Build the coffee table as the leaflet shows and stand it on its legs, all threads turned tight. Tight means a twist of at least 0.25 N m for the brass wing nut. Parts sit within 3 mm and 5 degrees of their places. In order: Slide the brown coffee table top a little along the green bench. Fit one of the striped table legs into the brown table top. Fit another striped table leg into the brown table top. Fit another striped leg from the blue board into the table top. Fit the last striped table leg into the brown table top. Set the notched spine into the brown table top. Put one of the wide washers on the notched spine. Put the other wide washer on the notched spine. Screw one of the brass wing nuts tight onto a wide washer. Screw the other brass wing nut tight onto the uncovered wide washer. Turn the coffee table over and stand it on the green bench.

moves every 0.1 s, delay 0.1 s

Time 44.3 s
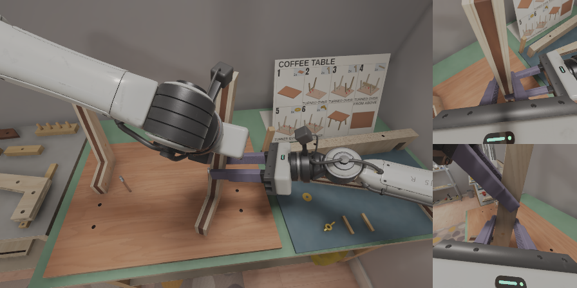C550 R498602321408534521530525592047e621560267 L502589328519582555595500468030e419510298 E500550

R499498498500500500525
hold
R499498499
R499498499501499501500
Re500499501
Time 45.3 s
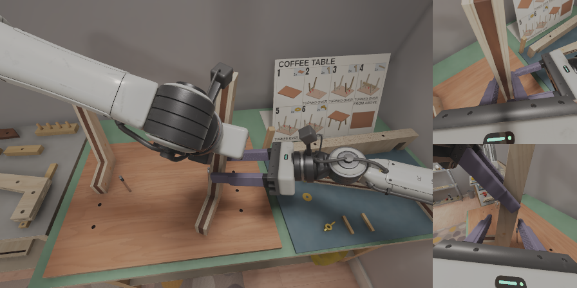C550 R501600320408533521530525592072e622559266 L502589328519581555595500468030e419510298 E500550

R540485492
R545481495
R547480499500500499514 L499499499
R549485503500500496500 L496499496500504500500
R550494506500499491500 L492499493500510500500
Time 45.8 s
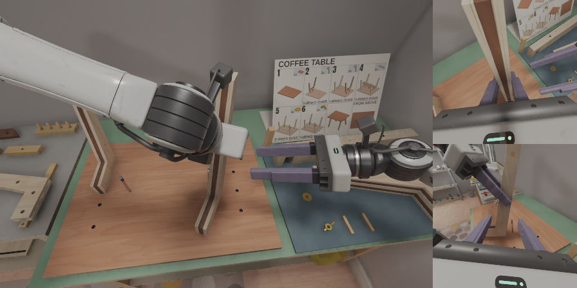C550 R523592318409535521531524592072e632551250 L502589328519581555594500467030e418510298 E500550

R551505507500497483500 L487499489499516500500
R553516507500497477500 L483499486499521500500
R554522507500497475500 L481499484500525500500e453500475
R554522507500497474500 L480499482500526501500
R555521507500497474500 L480500481499526501500
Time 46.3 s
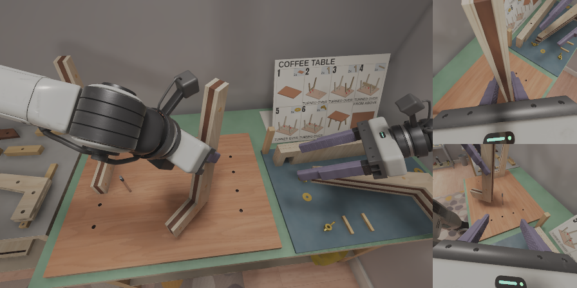C550 R552598322426565518533512594086e635542244 L494589321538581544576500435030e399512290 E500550

R556521506499496474500 L479500481499526500500
R556520506498495474500 L479499481500526500500
R556519507498495474500 L479499481500526501500
R556519507498495474500 L479499481500526501500
R556519506497494474500 L478499481500526500500
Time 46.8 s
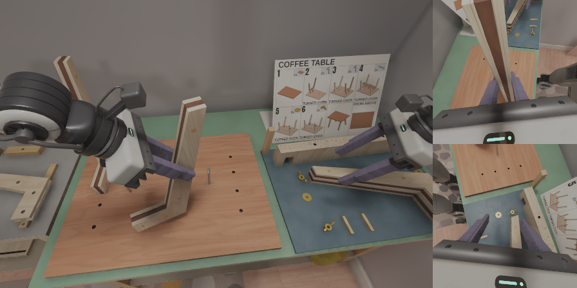C550 R583608326463592511528499596086e634541247 L482589310553582521537500407030e379515273 E500550

R556518506496494474500 L477500481500527500500
R556517506496494474500e494502518 L477500481500527501500
R556517506495494474500e493502519 L477500480500527501500e493507489
R555515507494493475500e492504519 L476499479500527501500
R549513506495494478500 L475499480500527500500
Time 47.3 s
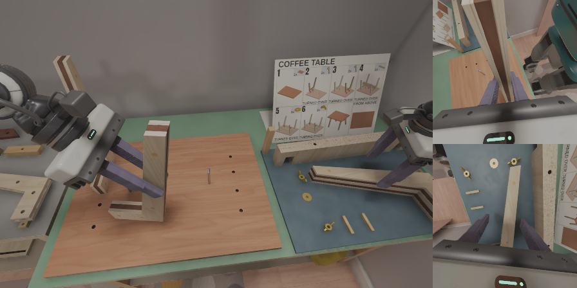C550 R614617329509600502516497599086e632542255 L470589300558581494489500401030e371522262 E500550

R540511505496495482500 L475500480500527501500
R528509503497496487500 L475500480500527501500
R518505502498498491500 L474499481500527501500
R509502501499499495500 L473500481500527501500
L473500481500527501500
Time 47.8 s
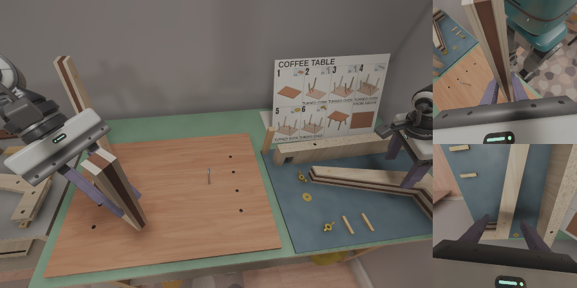C550 R631621330534594497510500600086e629544261 L456589289548581467443501418030e369524260 E500550

L473500481500526501500
L473500482500526501500e503497505
L472500482500527501500e503496505
L472499483501527501500e503496504
L471499484501526501500
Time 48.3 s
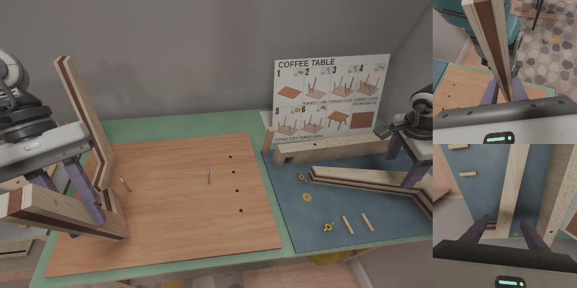C550 R631622331534594497509500600086e628544262 L442589279527581448411501455030e370524262 E500550

R500500500 L469499485500525501500
L460500489500519501500
L454501495500512501500
L459505505
L471510514
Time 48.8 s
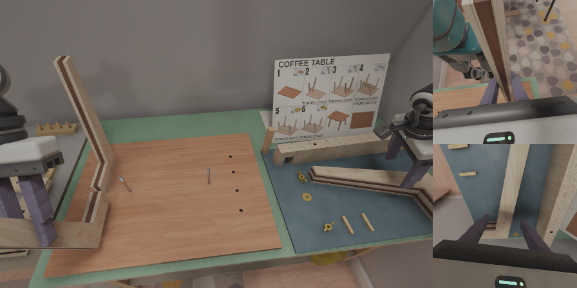C550 R631622331534594497509500600086e629545262 L421589274507582443401501488030e368526257 E500550

L484511518
L493510517e505498511
L498506510e504496508
L500501504
L501499501501500500500
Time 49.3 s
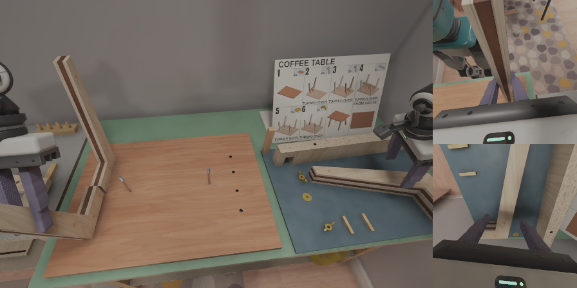C550 R631622331534594497509500600086e628544262 L415594281507581442401500488030e368526258 E500550

hold
hold
hold
L501498500
hold
L500498500
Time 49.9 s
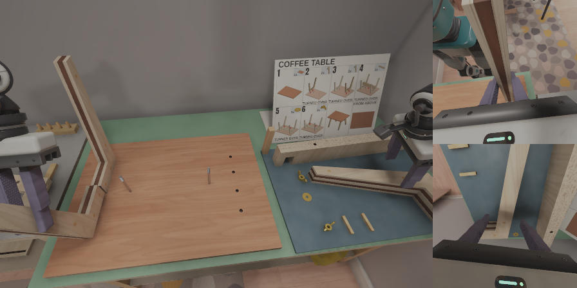C550 R631622331534594497509500600086e628545262 L415594281507582443401500488030e368526258 E500550

hold
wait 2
L500501503
L499502505
L499504504
L500505501
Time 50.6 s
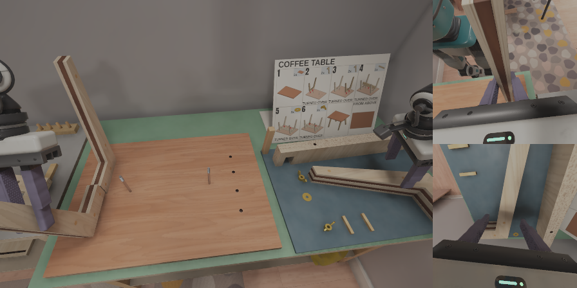C550 R631622331534594497509500600086e628545262 L415595282507582443401500488030e369526259 E500550

L500506500
L500506500
L500506500
L500505500
L500503500
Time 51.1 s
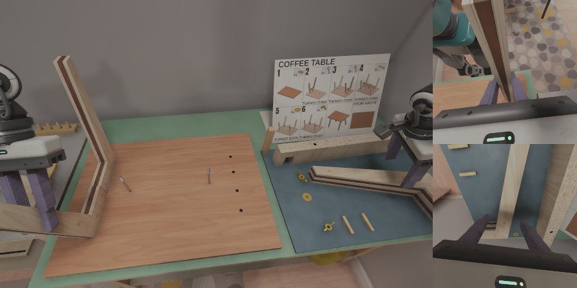C550 R631622331534594497509500600086e628545262 L415598282507582443401500488030e369527260 E500550

hold
hold
R502509501500500500492 L500501501500500500532
R503518501500501500500
R504523501
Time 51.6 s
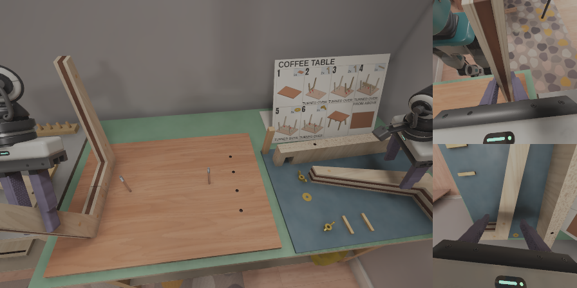C550 R632624331534594497509500600085e628545262 L415599282507582443401500488030e369527260 E500550

R504524501500501500500
R502521500
R501516500500500500460 L500499500
R501508501501500500460 L499493504
R500503500500500500460 L499486509
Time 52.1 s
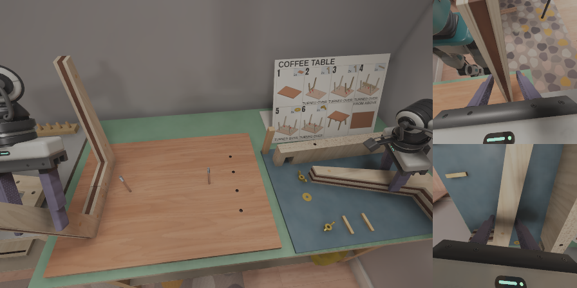C550 R633635331534594496511500599048e626549264 L415598282507582443401500488062e369527260 E500550

R500501500500500500490 L499479515
R500501500501500500490 L499473519
R500501500500500500490 L505471520
L513473518
L524479513e513488518
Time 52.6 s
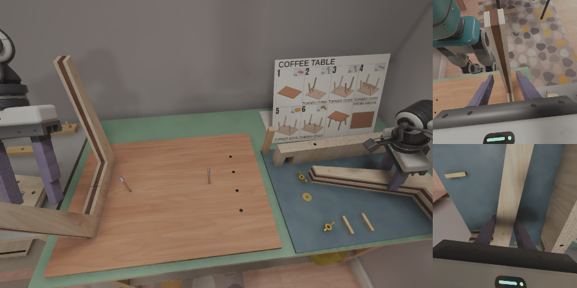C550 R633635331534594496511500599047e626549264 L416586291507582443401500488062e372524265 E500550

L531485507e514488518
L528491504e512490514
L519495502e508495509
L509498501
hold
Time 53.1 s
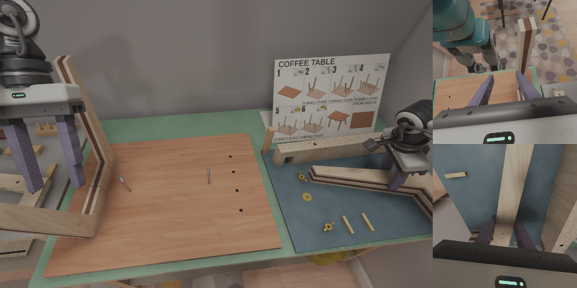C550 R633635331534594496511500599047e626549264 L428579294506582443401500488062e378518273 E500550

hold
L500500500
hold
hold
L500501500
hold
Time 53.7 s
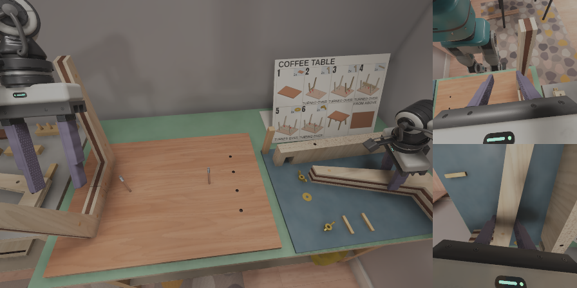C550 R633635331534594496511500599047e626549264 L428579294507582443401500488062e379518274 E500550

hold
hold
R500492500 L509497501
R499481500 L518495503500498500500
R499465501500500501500 L526492505500490500500
R495453501500500502500 L530490506500481500500
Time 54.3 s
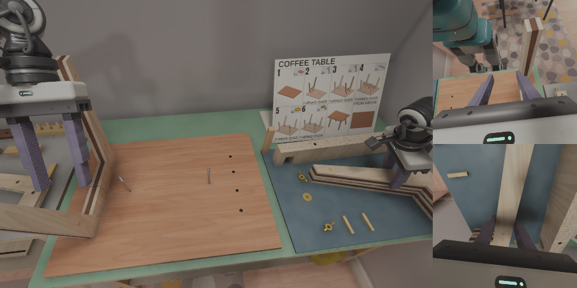C550 R633631331534594496511500599047e627548263 L432578295507582443401500487062e380518275 E500550

R486450500500501504500 L530489507500473500500
R476454499500501507500 L529489509501469499500e492495489
R464463500499501511500 L527488510501467499500e490496486
R454471500499502514500 L526489510500466499500e489497484
R447481500499502516500 L526490511500466499500
